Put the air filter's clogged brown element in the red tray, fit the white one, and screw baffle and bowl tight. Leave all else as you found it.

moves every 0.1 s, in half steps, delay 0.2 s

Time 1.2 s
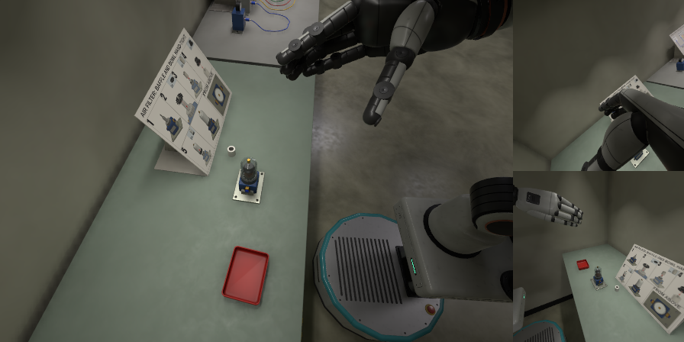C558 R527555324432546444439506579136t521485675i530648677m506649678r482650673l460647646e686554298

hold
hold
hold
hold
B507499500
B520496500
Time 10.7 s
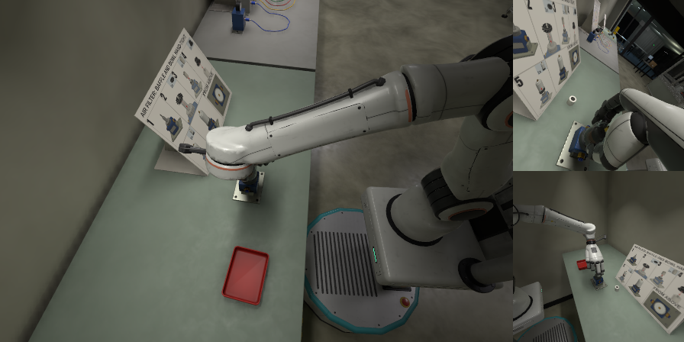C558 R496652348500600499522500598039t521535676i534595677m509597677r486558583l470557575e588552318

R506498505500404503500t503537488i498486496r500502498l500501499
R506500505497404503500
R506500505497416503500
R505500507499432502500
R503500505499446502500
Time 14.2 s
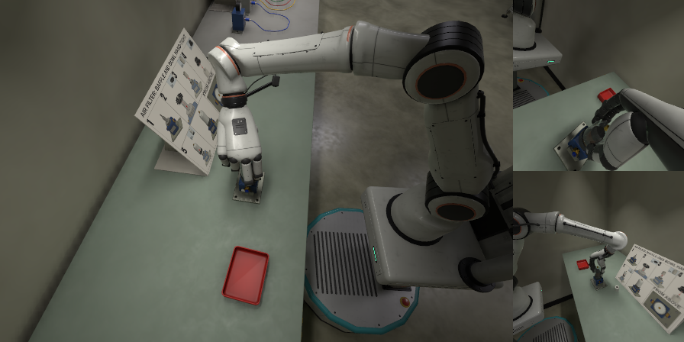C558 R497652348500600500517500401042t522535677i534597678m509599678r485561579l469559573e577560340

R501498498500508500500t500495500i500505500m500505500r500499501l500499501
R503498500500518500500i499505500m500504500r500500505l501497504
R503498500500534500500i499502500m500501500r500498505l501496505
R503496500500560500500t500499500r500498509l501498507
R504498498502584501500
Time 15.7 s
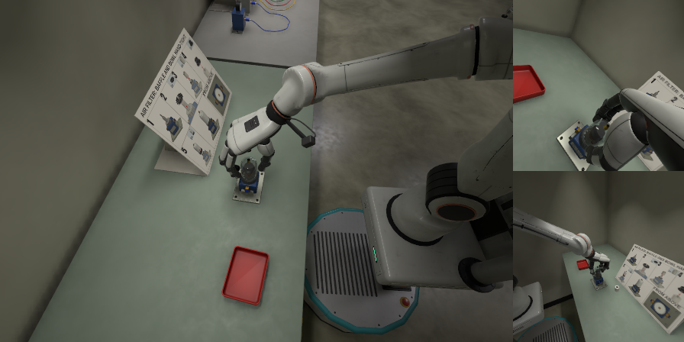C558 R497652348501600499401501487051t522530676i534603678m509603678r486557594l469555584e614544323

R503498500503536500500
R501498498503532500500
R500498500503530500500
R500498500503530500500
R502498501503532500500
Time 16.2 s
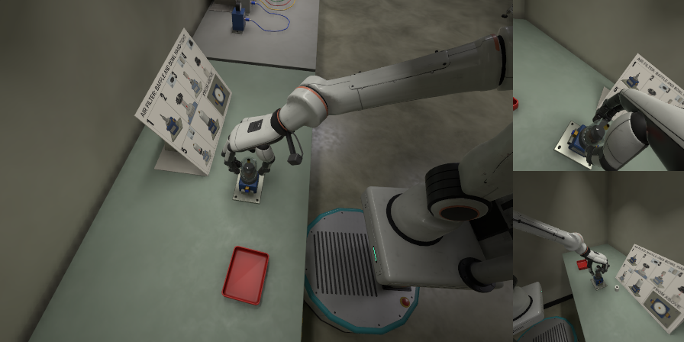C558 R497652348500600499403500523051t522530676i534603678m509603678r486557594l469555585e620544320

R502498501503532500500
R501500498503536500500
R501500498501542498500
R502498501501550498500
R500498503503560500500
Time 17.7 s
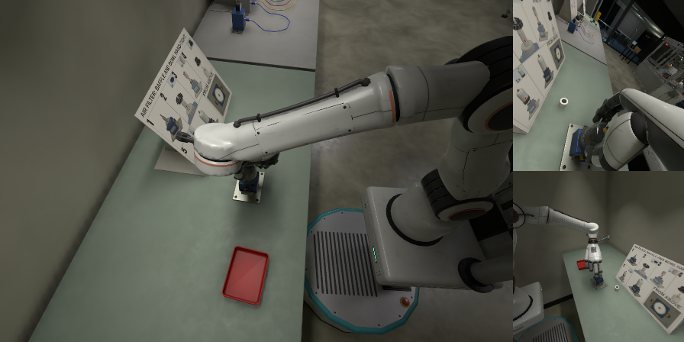C558 R497651348498600501560500580052t522530676i534603678m509603678r486557594l469555585e583554318

R502502501498604499500
R503502500497606497500
R500502500496592499500
R500500500497550500500
R503498500497514500500
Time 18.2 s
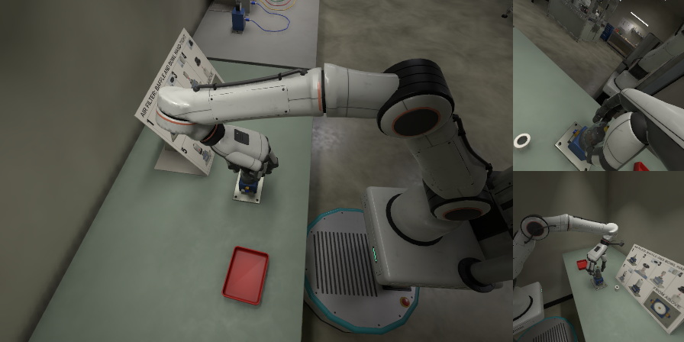C558 R497652348500600502600500494052t522530676i534603678m509603678r486557594l469555585e565568327

R503498497
hold
Rt500504500i500496500m500496500
R503498500499498502500t500509500i500491500m500491500
R503498500499496502500t500501500i500499500m500499500
R501498498500494500500t500504499i500500499m500499499r500501498l501500499
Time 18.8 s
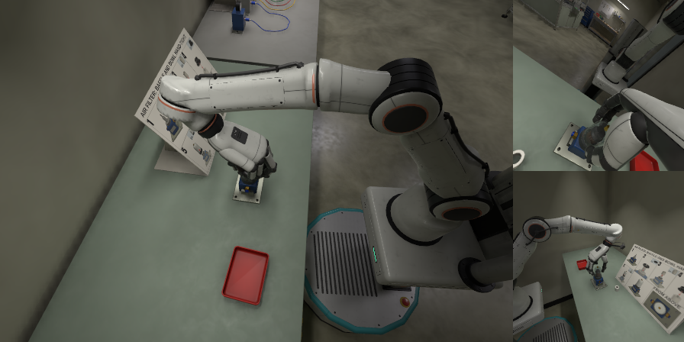C558 R497652348500600500598500480050t522531676i534602678m509602678r486557594l469555585e563570330

R501500498500490500500t500508498i499498499m500497498r500500496l501501496
R503500500500476500500t500511498i499496499m500495498r500500496
R503498500500454500500r500500496l501501496
R503498500500426500500i500496499m500495499r500500496l501501497
R504498501500404500500r500501496l501501497
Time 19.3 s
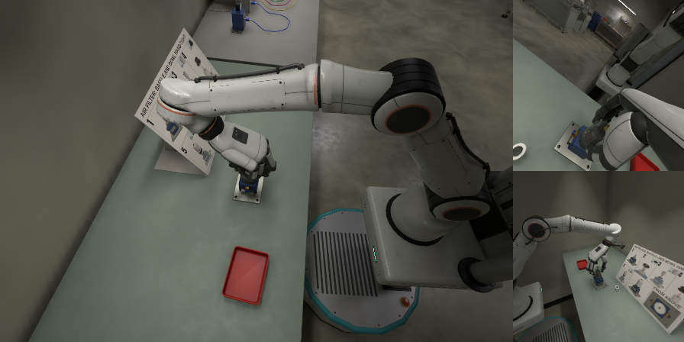C558 R497652348500600500599500487043t522535676i533599677m509599677r486557591l470556582e564569329

R504498501500396500500i500496500r500501496l500501497
R504498501502394501500t500510498i500497500r500501496l500501497
R504498501502392501500
R503498503502396501500m500497499r500501496l500501497
R503498503502394501500
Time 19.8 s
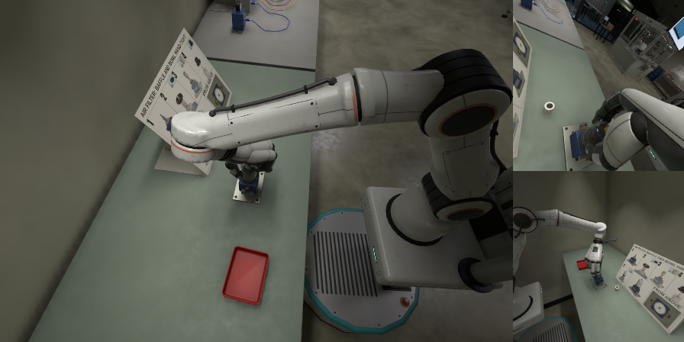C558 R497652348500600499571501570042t522534676i534597678m509598677r486558584l470558576e576558320

R503498503502396501500
R505500504500400503500r499502498l500501499
R505500504500404503500
R505500504500410503500
R505500504497412503500
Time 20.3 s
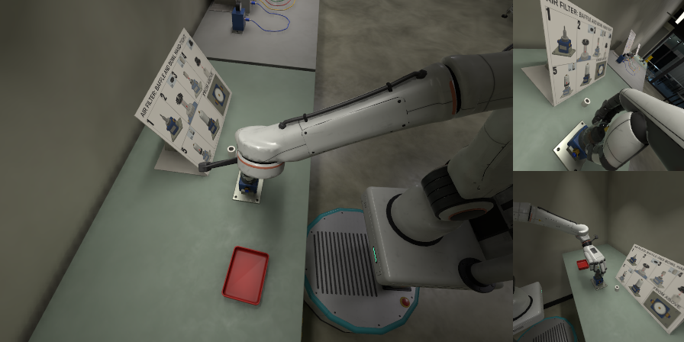C558 R497652348501600500480501598042t522534676i534597677m509597677r486559580l469559573e603546318

R505500504497424503500
R505500504497440503500
R503500503497450503500
R503500503499458502500t497510498r500501500
R503500503499464502500
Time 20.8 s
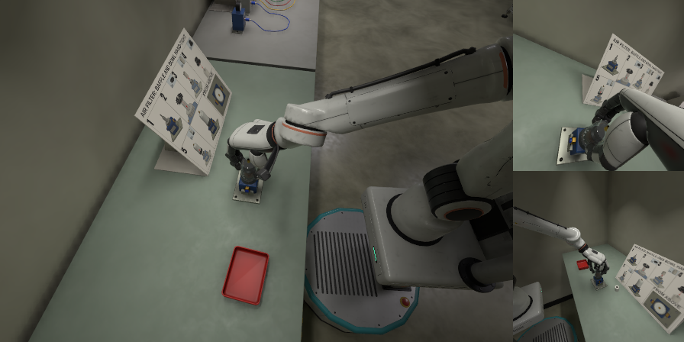C558 R497651348501600500418501558042t523535676i534598678m509598677r486560579l469560572e619544320

R503500503499466502500
R502500504499470502500
R502500504497470500500
R502500504497468500500
R500500503497468500500
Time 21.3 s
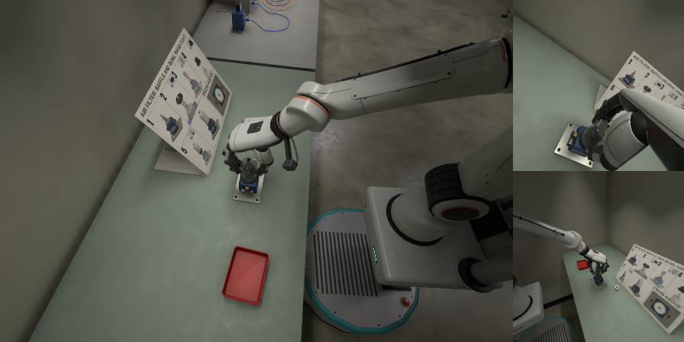C558 R497651348501600501403500526042t522535676i534598678m509599677r486561580l469560572e621544320

R500500503497464500500
R500500503497460500500
R500500503496456502500
R500500503497450500500
R499498502497444500500
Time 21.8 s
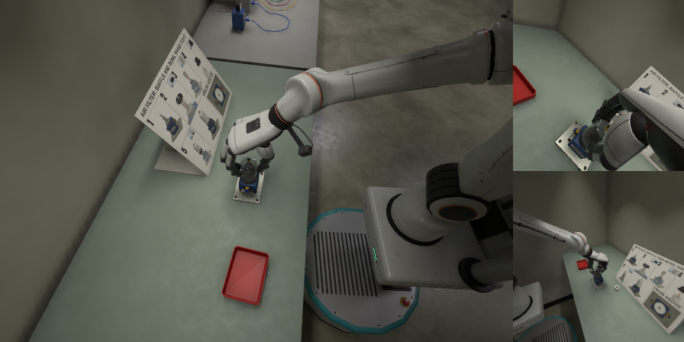C558 R497651348501600501400501496042t521535676i534598678m509599677r486561580l469560572e617544322

R499498502497436500500
R499498502497426500500
R499498502497416500500t501509498i499496499
R499498502497408497500
R499498502497402497500
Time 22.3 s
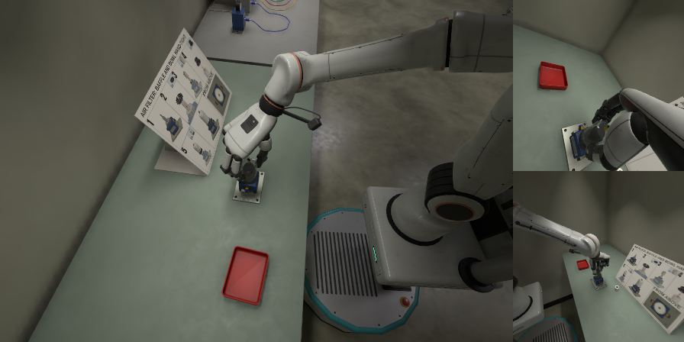C558 R497651348499600502421500439042t521535676i534598678m509599677r486561580l469560572e605546329

R499498502497402497500
R499498502497402497500
R498498499498418496500
R498498499499458494500
hold
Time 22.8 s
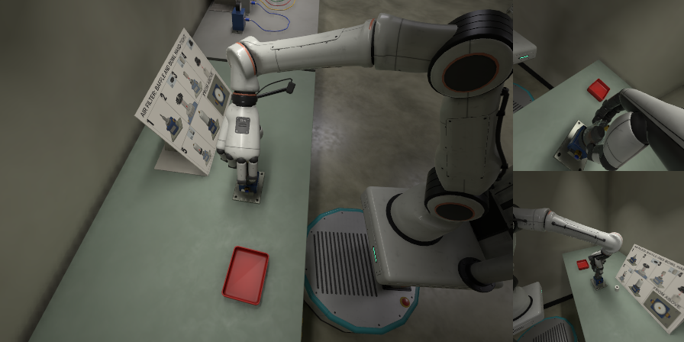C558 R497651348498600501500501400042t522535676i534598678m509599677r486561580l469560572e583557339

hold
R501498498498502499500t498508499m500497500
R501498498498504499500t499503500i500499500m500499500
R501498498500506500500t501500500i500501500m500501500
R501498498500508500500t501499500
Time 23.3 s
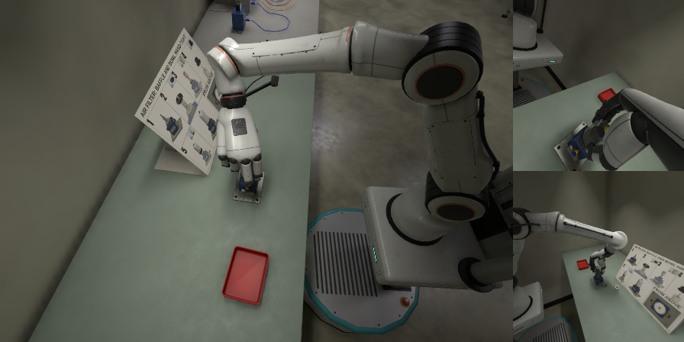C558 R497652348500600500518500402042t523535676i534598678m509598677r486561580l469560572e577561340

R503498500500520500500t500499500i500502500m500502500
R503498500500536500500t500498500i500503500m500503500
R504498501500562500500i500502500
R503498500502586501500
R503496500500598503500
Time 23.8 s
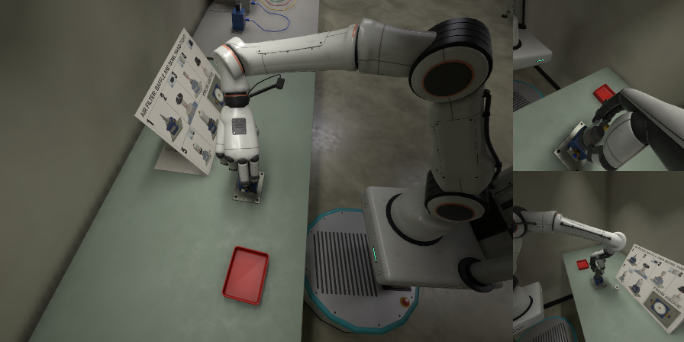C558 R497652348501600500502500400047t523532677i534600678m509601678r486561580l469560572e581558339

R503496500502600504500t499499500i500501500r500499502l501497503
R504496501502594504500l501497504
R506496499502588504500m500501500r500497509l500499503
R503496500505578504500l501499507
R503496500505568504500r500499504
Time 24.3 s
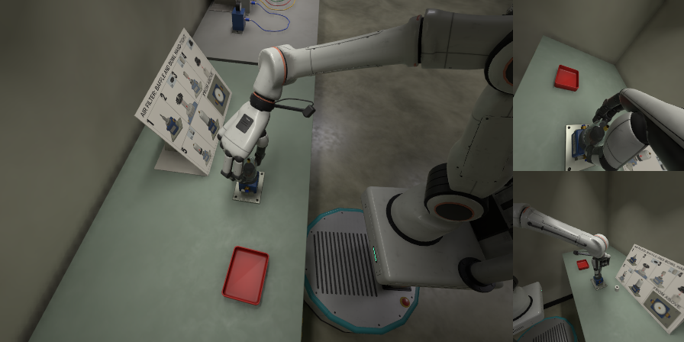C558 R497652348502600499425501434050t522531677i534602678m509602678r486560582l469557575e602548331

R503498500503560503500i500501500r500500503l500500504
R503498500503552503500r500500503l500500503
R501498498503544503500
R503498500504540501500r500500503
R502498501503536500500l501499501
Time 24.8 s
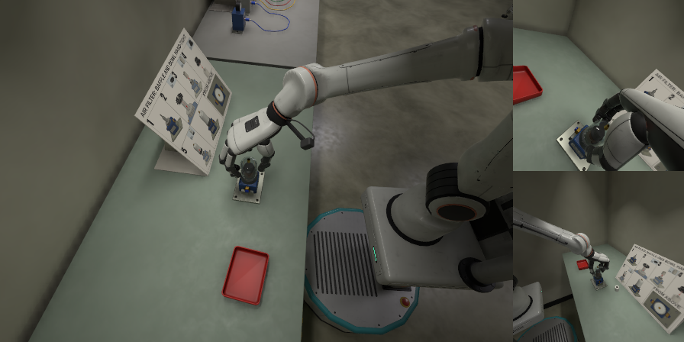C558 R497652348501600499401501487051t522530677i534603678m509603678r486558590l469557582e616544322

R500496500502532501500
R500498500503530500500
R500498500503530500500
R502498501503532500500
R502498501503534500500
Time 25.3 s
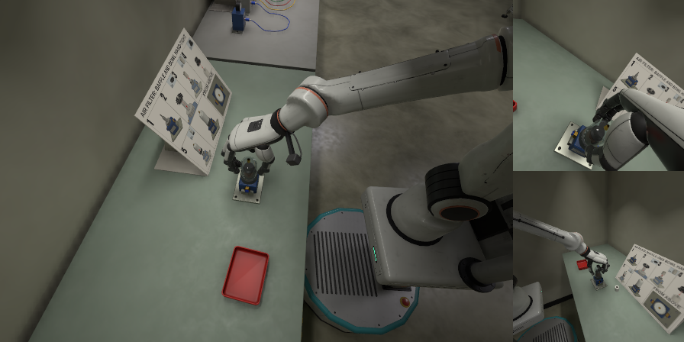C558 R497652348500600499403501525051t522530677i534603678m509603678r486557593l470555584e620544320

R500498500503538500500
R500498500503542500500
R502498501503550500500
R502498501503560500500
R500498500504574498500
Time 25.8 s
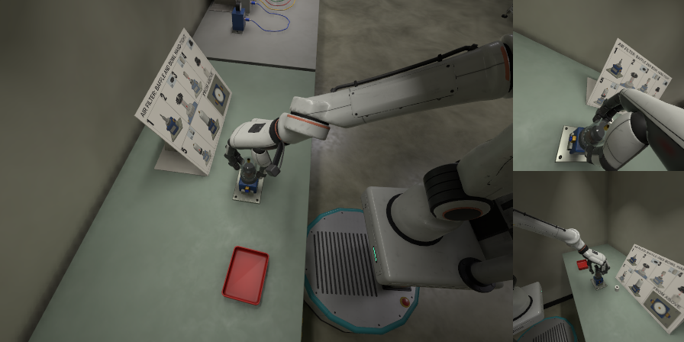C558 R497651348500600499415501553051t522530677i534603678m509603678r486557593l470555584e620544319

R499498502504588498500
R499500502503596497500
R500500500501600498500
R501500498501602498500
R501500498501602496500
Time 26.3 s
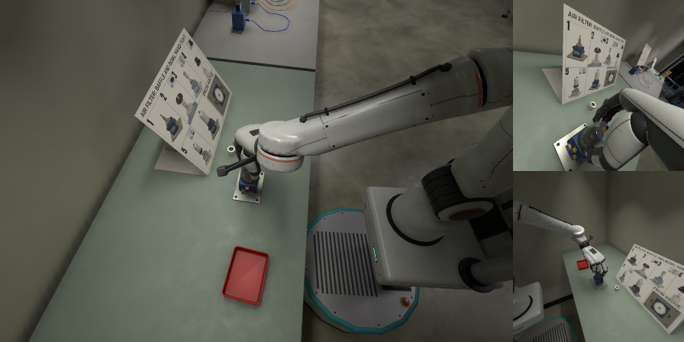C558 R497651348499600500477500597052t521530677i534603678m509603678r486557593l470555584e605546318

R500502500499604494500
R500502500498604496500
R500502500498606499500
R501502498498604499500
R503502500497606497500
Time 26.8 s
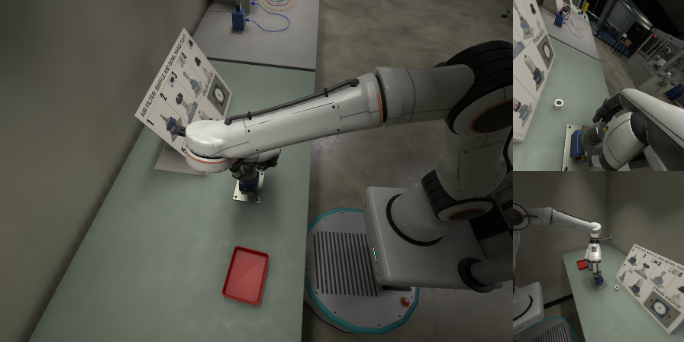C558 R497651348499600501569500572052t522530677i534603678m509603678r486557593l470555584e578557319

R502500501497606497500
R502500501497588500500
R500500500497548500500
hold
hold
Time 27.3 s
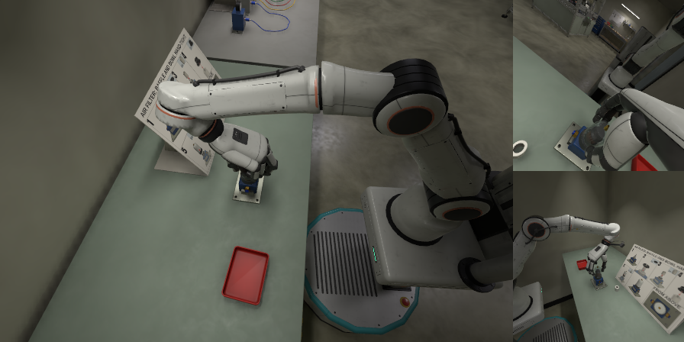C558 R497651348500600501599500486052t522530677i534603678m509603678r486557593l470555584e564569329

R503498500
Rt500504500i500497500m500496500
R503498500500496500500t500510500i500491500m500490500
R502498501500494500500t500511500i500489500m500489500
R503498500500494500500t500501500i500502500m500501500
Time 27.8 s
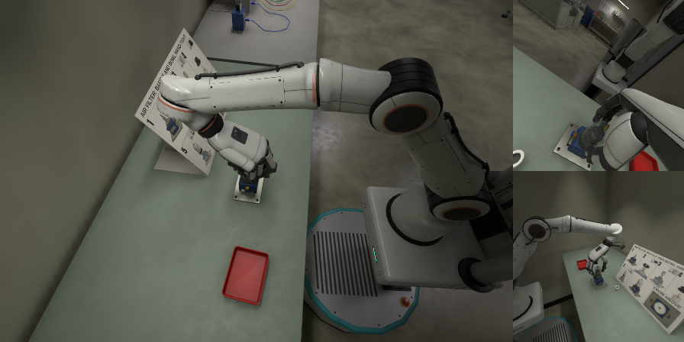C558 R497651348500600500598500480050t522531677i534603678m509602678r486557593l470555584e563570330

R502500501499490502500t500505498i499502499m500500498r500500498l500500498
R502500501500474500500t500510497i499500499m499498498r500500496l501500496
R503500500500452500500i499497499r500500496l501501496
R503498500500424500500t500510498i500495500m500494499r500500496l501501496
R506498499500402500500r500500496l501501496
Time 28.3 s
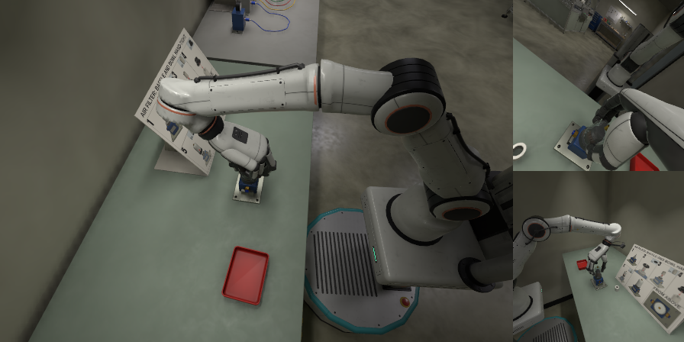C558 R497651348500600500600500492043t522535676i533600678m509599678r486557591l470556582e564569329

R506498499502394501500r500501496
R504498501502394501500i500497499r500501496l500501497
R503498503502394501500t499511498m500496499r499501496l500501497
R503498503502394501500
R504498501502394501500i499499500r499501497l500501497
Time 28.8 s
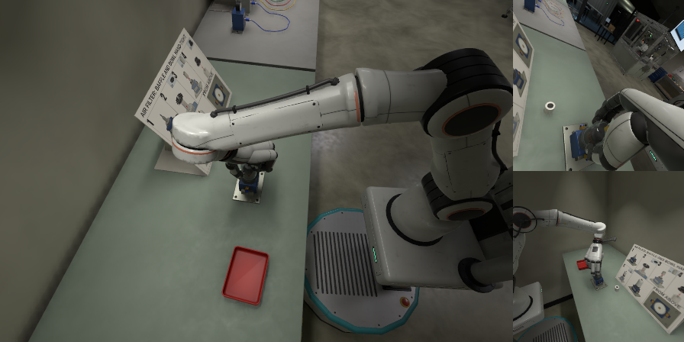C558 R497651348500600499570501572042t522534676i534597678m509598678r486558585l470557577e577558319

R505498504502398501500
R505498504500400503500
R506500502499404502500m500497499r500502499l500501499
R505500504499410502500r500502499
R505500504497414503500t499512498r500502499
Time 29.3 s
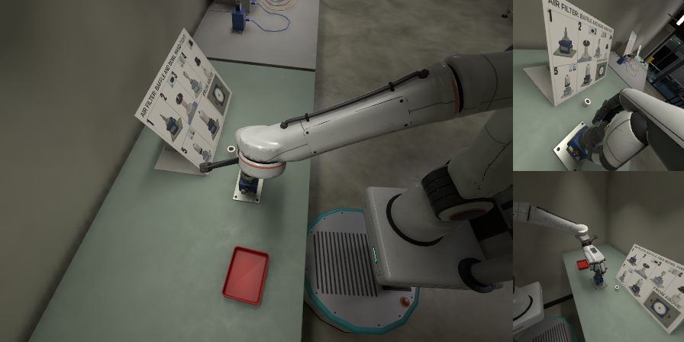C558 R497651348501600500478500598042t522534677i533597678m509597677r486559581l469559573e603546318

R505500504497426503500
R505500504499440504500i500497499
R505500504499452504500
R503500503497458503500
R502500504497464500500t497510498m500495499
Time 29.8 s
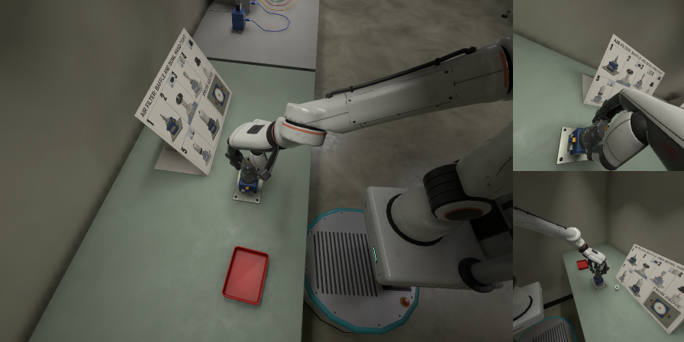C558 R497651347501600500418501557042t523535677i533598678m509598677r486561580l469560572e619544319

R502500504499468502500
R500500503499470502500
R502500504497470500500
R502500504497468500500
R500500503497466500500
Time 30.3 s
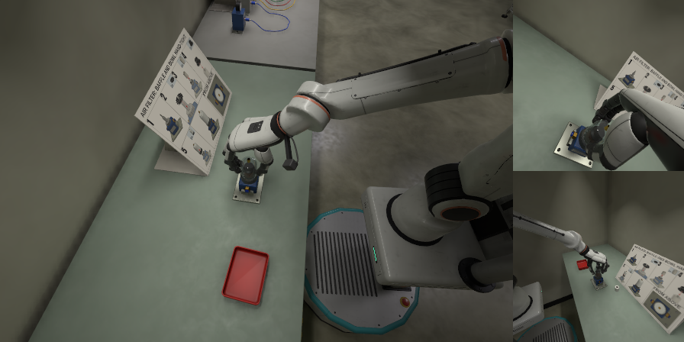C558 R497651348501600501403500525042t522535677i534599677m509599678r486561580l469560572e621544320

R500500503497464500500
R500500503496460502500
R500498503497454503500
R500498503499450502500
R499498502497444500500
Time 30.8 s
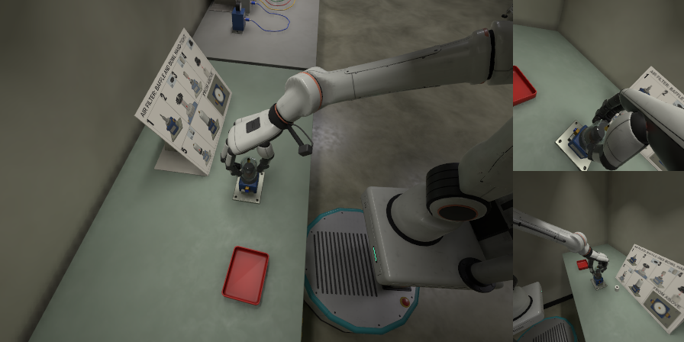C558 R497651348501600501400501491042t522535677i534598677m509599678r486561580l469560572e617544322

R499498502496434499500
R499498502496424499500
R499498502497414500500
R499498502497408500500
R499498502497404497500
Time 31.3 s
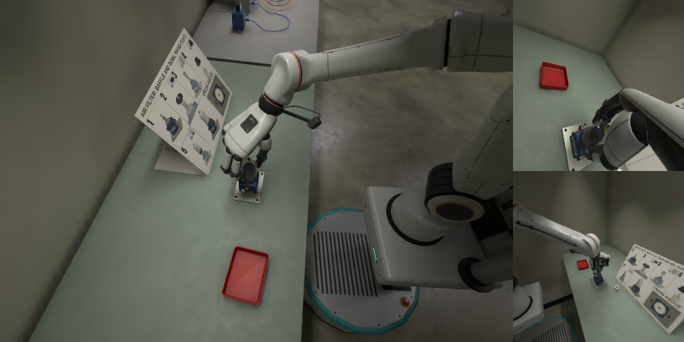C558 R497651348500600501422501438042t521535677i533598677m509599678r486561580l469560572e605546329

R497498500498402496500
R497498500498402496500
R498498499497424495500
R498498499497462495500
hold
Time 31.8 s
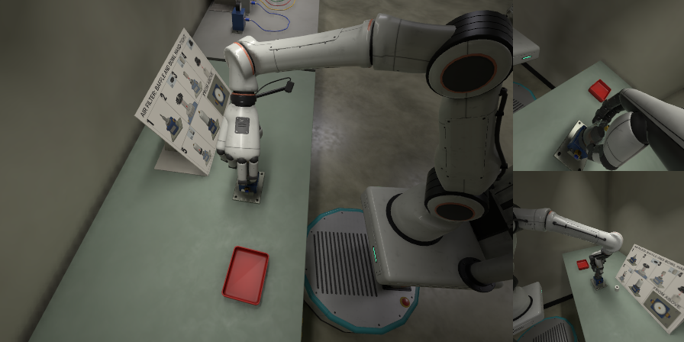C558 R497651348498600501502501400042t521535677i534598677m509599678r486561580l469560572e582557339

hold
R501498498500504500500t500508499i500497500m500496499
R501498498500506500500t500503500i500499500m500498500
Rt500499500i500501500m500501500
R500498500498508499500i500502500
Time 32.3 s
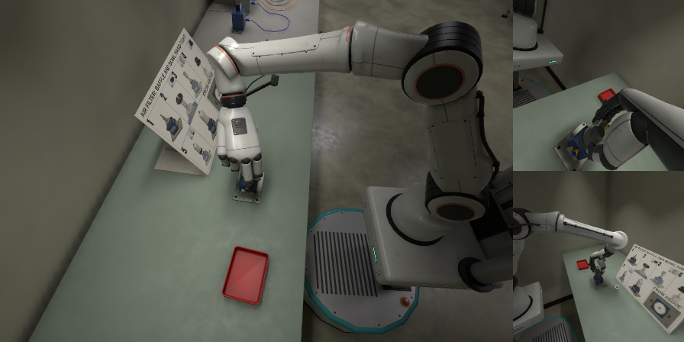C558 R497651348500600500518500402042t521535677i534599678m509599678r486561580l469560572e578560340

R501498498500520500500t500499500i500502500m500502500
R503498500500536500500t500498500i500503500m500503500
R503498500500562500500t500497500m500503500
R503498500502588501500i499500500
R504496498500598503500i499500500r500497504l500499502
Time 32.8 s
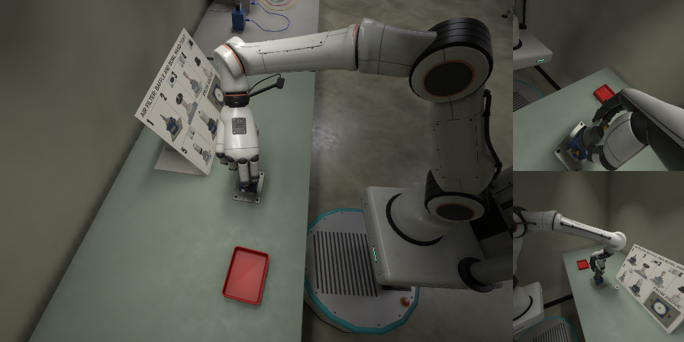C558 R497651348501600500502500400047t521532677i534601678m509601678r486561580l469560572e581558339

R504494498502598504500i500501500r500497509l501497507
R503496500502594504500r500500507l501498505
R503496500502588504500r500499504l501498507
R504496501502578504500r500500503l501499506
R503496500505568504500
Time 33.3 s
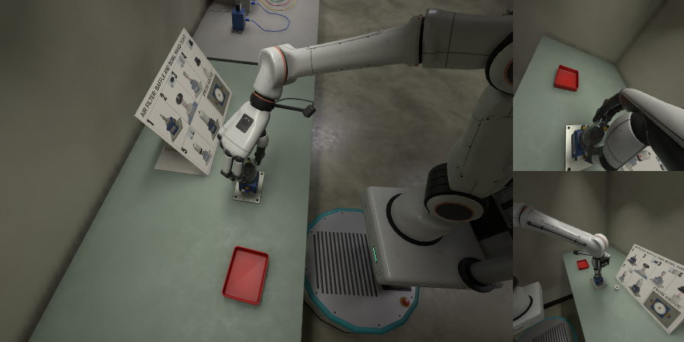C558 R497651348502600499425501434051t521530677i533603678m509603678r486558587l469557578e602547331

R503498500505558504500r500500503
R503498500503550503500r500500503l500500502
R503498500502546501500
R501496498503540500500r500499502
R501498498504534501500
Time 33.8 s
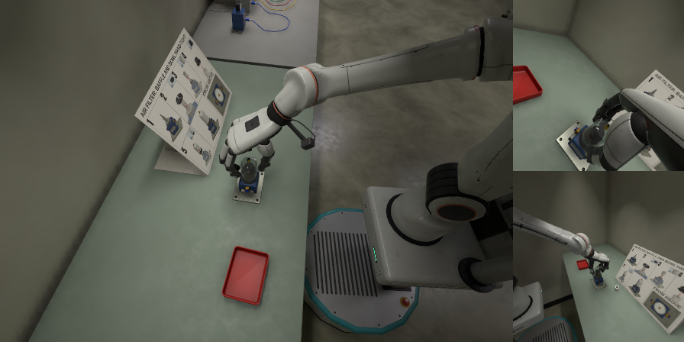C558 R497651348501600499400501491051t521530677i534603678m509603678r486558592l470556584e616544322

R500498500504532501500
R502498501503532500500
R500496500503532500500
R500498500502532501500
R502498501502534501500
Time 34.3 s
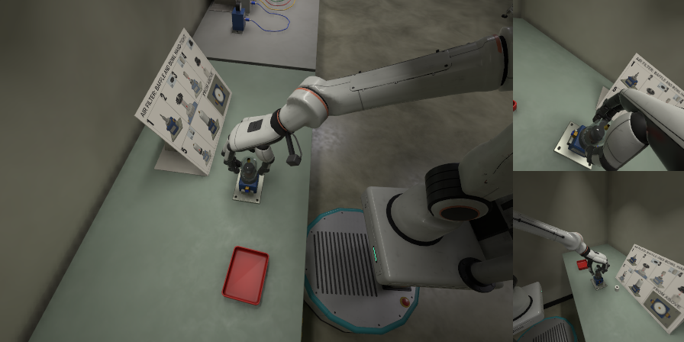C558 R497651348500600499402501522051t521530677i534603678m509603678r486557594l469556585e621544320

R502498501503536500500
R500498500501542498500
R500498500501552498500
R500498500503562500500
R500498500504574498500
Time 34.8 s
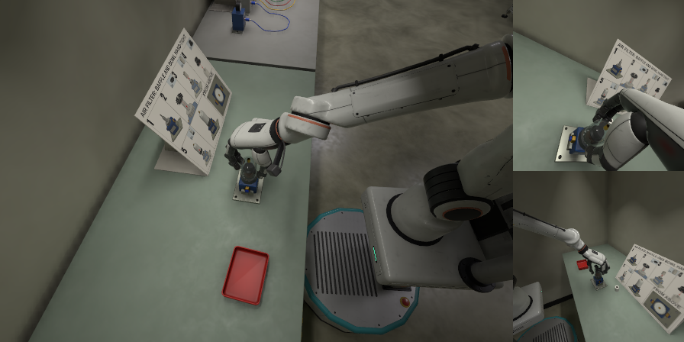C558 R497651348500600499415500553051t521530677i534603678m509603678r486557594l469556585e620544319

R499498502504586498500
R499498502504594498500
R500498500503600497500
R500500500500602497500
R500502500500604497500
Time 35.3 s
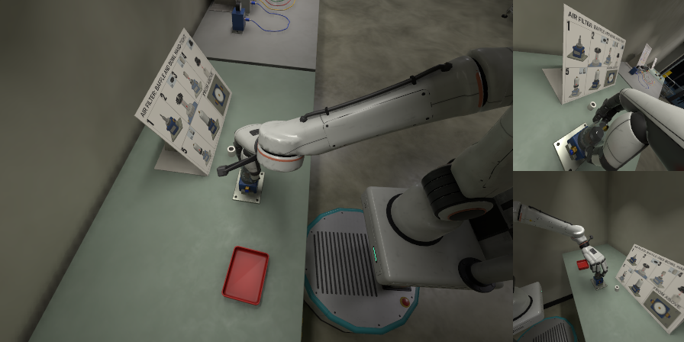C558 R497651348499600500477500597052t521530677i534603678m509603678r486557594l469556585e605546318

R500500500501606496500
R500500500501606496500
R501502498500604497500
R501502498498606499500
R502500501498604499500
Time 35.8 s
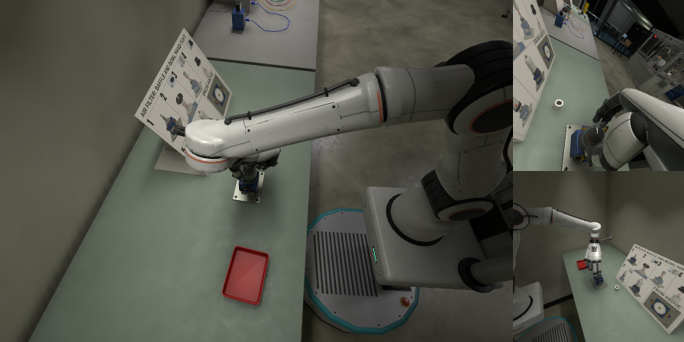C558 R497651348499600501561500579052t521530677i534603678m509603678r486557594l469556585e578557319

R502500501497606500500
R502500501497590500500
R502498501497548500500
R503498500497514500500
hold
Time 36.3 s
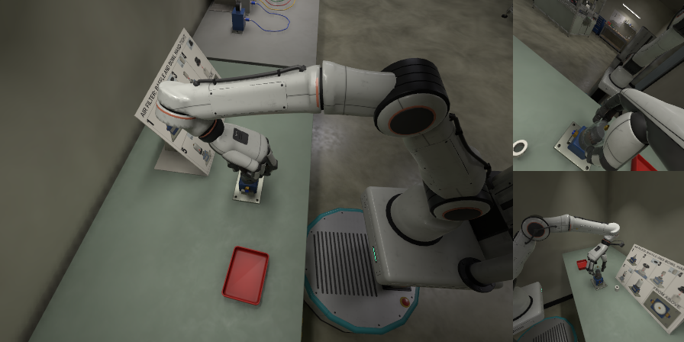C558 R497651348500600501600500493052t521530677i534603678m509603678r486557594l469556585e564569329

hold
R502500501500496500500t500505500i500496500m500495500
R502500501500494500500t500511500i500491500m500489500
R500498500500494500500t500511500i500489500m500489500
R501498498500492500500t500503499i500502500m500500499l501500499
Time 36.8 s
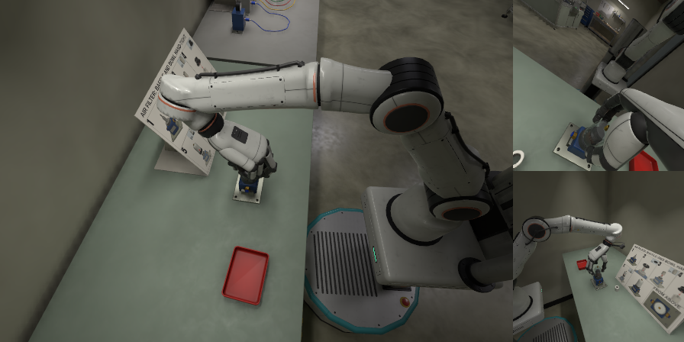C558 R497651348500600500598500481050t521531677i534602678m509602678r486557594l469556585e563570330

R502500501499480502500t500507497i499501499m499498497r500501497l501500497
R502500501499460502500t500511497i499499499m499496497r500500496l501500496
R503498500500432500500t500510498r500500496
R503496500500408500500t500511498i500496499m500494499r500500496l501501496
R504496501502398501500r500500496
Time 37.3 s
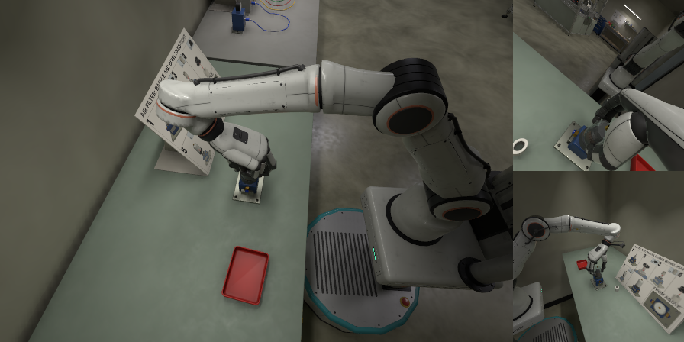C558 R497651348500600499600500498043t522535676i533599678m508599678r486557591l470556582e564569328

R504496501502396501500t499511498r500501496l501501497
R504496501502394501500r500501496l500501497
R504496501502396501500
R505498504502396501500r499501496l500501497
R505498504502396501500
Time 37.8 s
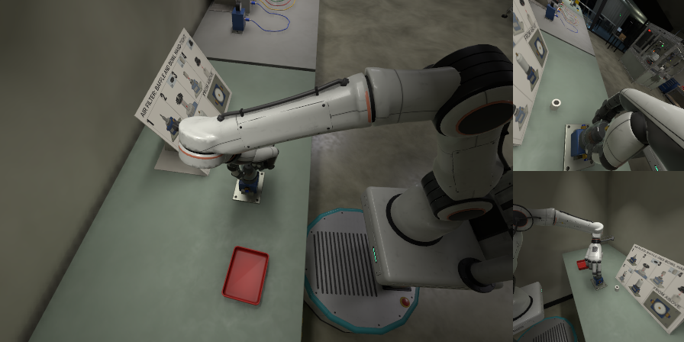C558 R497651348500600499559501581042t522534677i534598677m508598678r486558585l470557577e580556319

R505498504500400503500t498512498m501496499r499501497l500501497
R505498504500402503500
R505498504500404503500r500502499
R505498504499408504500
R505500504497422503500
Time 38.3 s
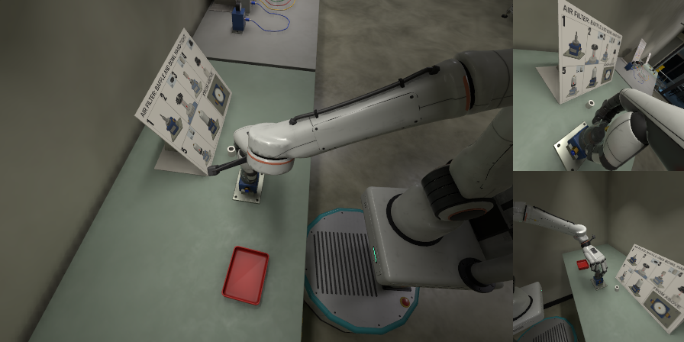C558 R497651348502600500466501594042t522533677i534597677m509597678r486559580l469559573e606545319

R505500504497440503500r499502499
R505500504497450503500
R505500504497458503500
R502500504499464502500
R502500504499466502500
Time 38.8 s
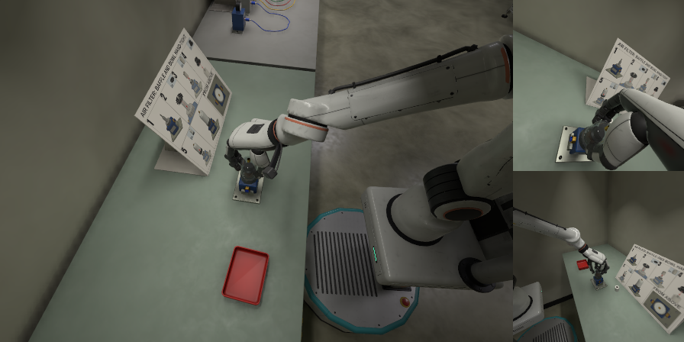C558 R497651347501600500416501554042t522535677i534598677m509598678r486561580l469559572e620544319

R502500504497468503500
R502500504496470502500
R502500504497470500500
R500500503497468500500
R500500503497466500500
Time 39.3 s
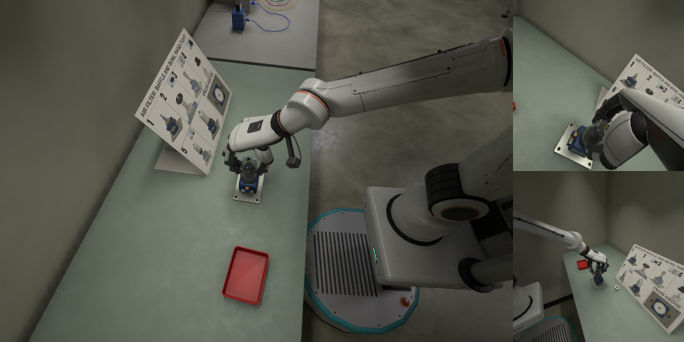C558 R497651348500600501402500521042t522535677i534598677m509598678r485561579l469559572e621544320

R500498503497462500500
R500498503499456502500
R500498503497452500500
R499498502497444500500
R499498502497436500500
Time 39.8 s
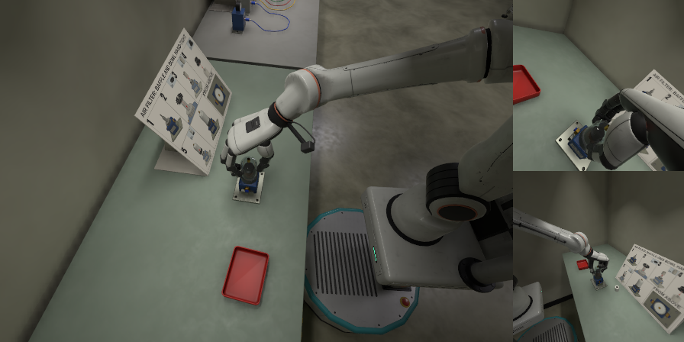C558 R497651348500600501401500485042t522535677i534598677m509599678r485561579l469559572e616544322

R499498502496428499500
R499498502496418499500
R499496502496410499500
R499496502497406497500
R499494502497404497500
